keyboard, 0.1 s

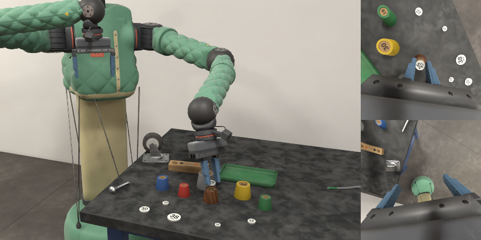R -290 272 1326, 0 100 0, -95 0 -32, 110. L 104 537 1066, 16 95 -28, -88 1 -48, 24. Camera 609, 0 31 95, 100 -1 0

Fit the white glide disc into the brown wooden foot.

L> f4 x5
